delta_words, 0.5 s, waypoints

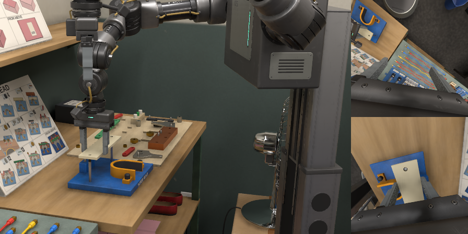R -228 552 1533, 0 100 0, -97 0 25, 57. L -194 243 1210, 0 100 0, 16 0 -99, 110. Base. Camera 665, 1 28 96, 100 -3 0

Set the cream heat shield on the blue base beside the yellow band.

R down 5 away 1 tipaway 0 close 10 L right 0 B500500500
